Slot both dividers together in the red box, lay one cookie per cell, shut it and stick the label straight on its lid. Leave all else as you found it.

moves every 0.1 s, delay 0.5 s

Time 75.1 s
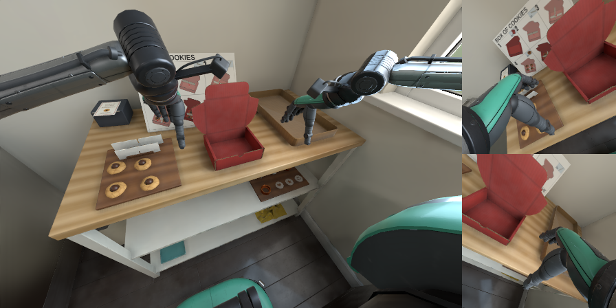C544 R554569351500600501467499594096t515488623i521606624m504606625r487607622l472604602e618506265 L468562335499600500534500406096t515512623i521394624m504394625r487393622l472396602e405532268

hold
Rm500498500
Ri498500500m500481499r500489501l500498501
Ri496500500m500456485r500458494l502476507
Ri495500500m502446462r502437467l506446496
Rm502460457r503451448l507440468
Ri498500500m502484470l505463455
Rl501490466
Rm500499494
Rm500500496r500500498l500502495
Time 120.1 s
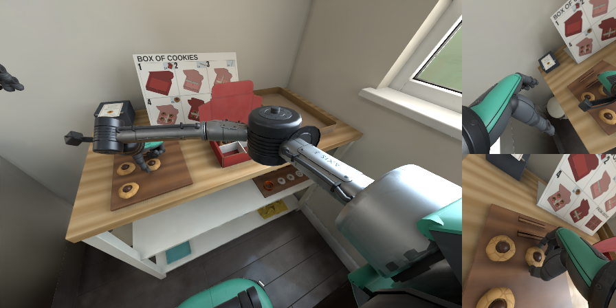C544 R437601341500600500501500600027t515517624i515576625m507543573r490540565l479539558e522546312 L393538320499600500534500406096t515512623i521394624m504394625r487393622l472396602e377529226

R500495500
R500490500t500507499m500501498r500501498l500501499
R500489500t499507499m500501498l500501499
R500492500t500505500i500495500r500501499
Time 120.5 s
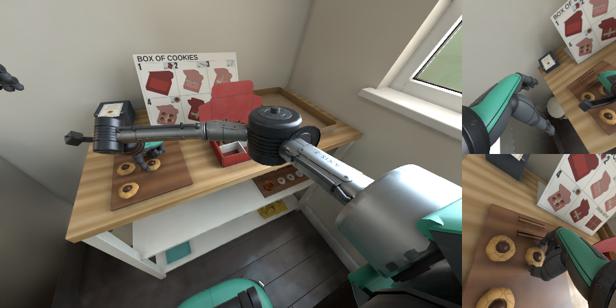C544 R437601341500600500501500600027t515517624i515575625m507543569r491540561l479539555e522546312 L393538320499600500534500406096t515512623i521394624m504394625r487393622l472396602e377529226

Rt500505500i500495500m500500498r500501499l500501499
Rt500499501i499500501m500499509r500499507l500498507
Rt500501501i499499501r500499508
Rt500502501i500498501
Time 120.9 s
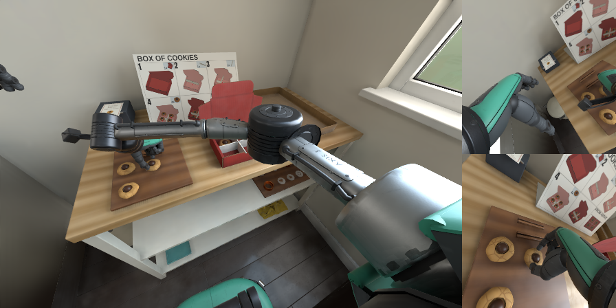C544 R437598341500600500501500600018t515524623i516568624m507544566r490541559l478541553e523545312 L393538320499600500534500406096t515512623i521394624m504394625r487393622l472396602e377529226

Ri500495500
Rt500504500i501494500
Rt500505500i501494500
Ri501495500
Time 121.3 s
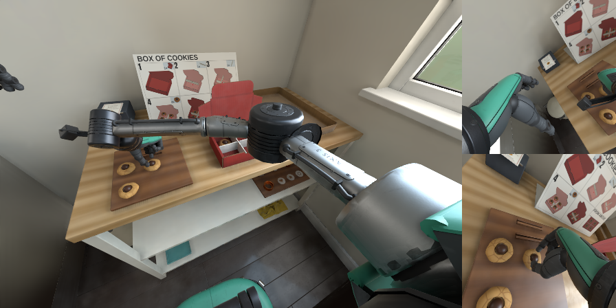C544 R437597341500600500501500600014t515526624i515566625m507543572r490540564l478539558e522544312 L393538320499600500534500406096t515512623i521394624m504394625r487393622l472396602e377529226

Rt499504500i500494500
Rt499504500i500495500
Rt500504500i501494500
Rt500505500
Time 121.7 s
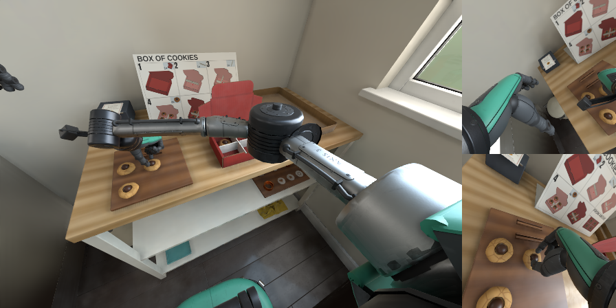C544 R437597341500600500501500600006t515531624i516560626m507543575r490541566l478539560e522544312 L393538320499600500534500406096t515512623i521394624m504394625r487393622l472396602e377529226

Rt500502500i500499500
R499497498500495500500t500495500i498511500
R498494495500489500500t500487499i498518499
R496491488500482500500t500483500i498523500
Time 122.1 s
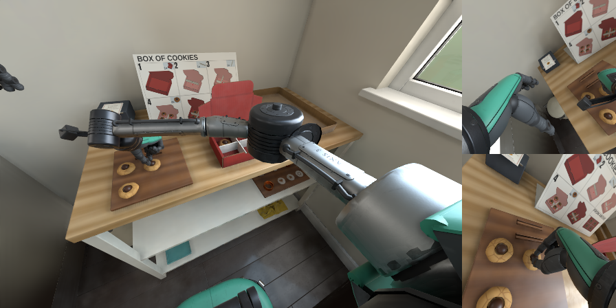C544 R437597341500600500501500600000t515535624i516553626m507543575r490541566l478539560e522544312 L393538320499600500534500406096t515512623i521394624m504394625r487393622l472396602e377529226

R494489481500477500500t500482500i499518500
R493489477500474500500t500483500i500516500
R492491476500472501500t500486500i500512500e514495506
R493494476500472501500e514496505
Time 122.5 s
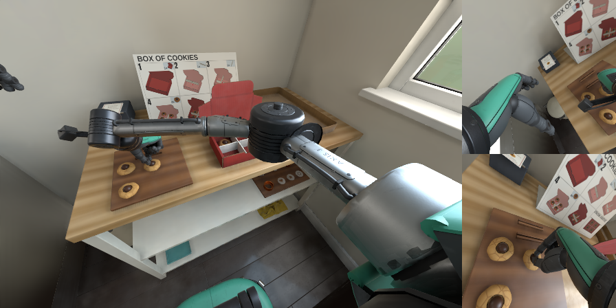C544 R436596340500600500493500600005t515532624i516561626m507543575r490541566l478539560e524544313 L393538320499600500534500406096t515512623i521394624m504394625r487393622l472396602e377529226

R494496478500472501500e513498504
R494496479499472500500
R494497479499472500500
R494499480499473500500
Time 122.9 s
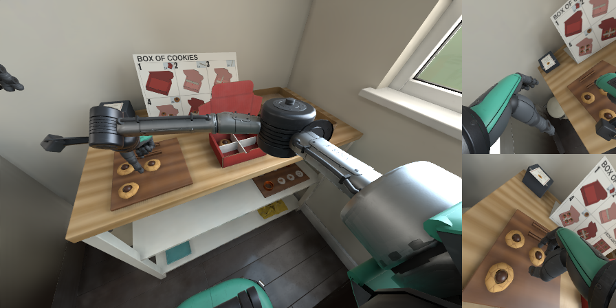C544 R433592332500600500458500591038t515511624i515584626m507543575r490541566l478539560e529542315 L393538320499600500534500406096t515512623i521394624m504394625r487393622l472396602e377529226

R495500482500474500500
R496501486500478501500
R497503490500483501500
R498503494499490500500
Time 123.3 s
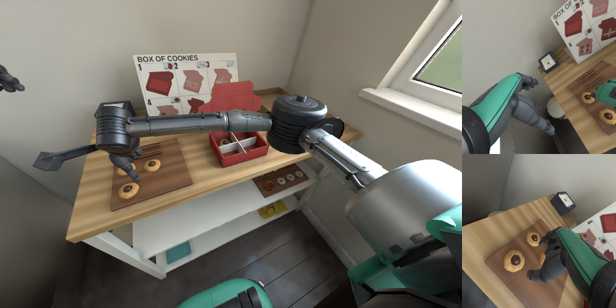C544 R430590323500600500425500566043t515507624i515587626m507543575r490541566l478539560e534542317 L393538320499600500534500406096t515512623i521394624m504394625r487393622l472396602e377529226

R499501498499495500500
hold
hold
hold
